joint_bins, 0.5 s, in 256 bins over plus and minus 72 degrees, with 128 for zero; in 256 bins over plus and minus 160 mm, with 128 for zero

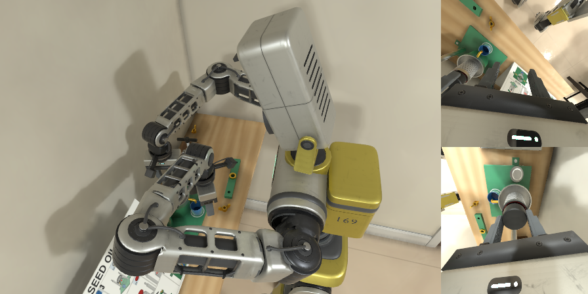R joints 93 23 -97 90 -88 85 -36, 462 -67 195, 0 0 -100, 98 21 0, 48. L joints 113 20 -105 123 106 -73 125, 297 28 242, 0 0 -100, -46 89 0, 60. Torso joints 467. Base. Camera 79 511 1049, 21 -64 -74, -97 -24 -7

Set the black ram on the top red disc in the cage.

127 128 127 128 127 127 128 146 128 128 128 128 128 128 128 138 128 128 128 128
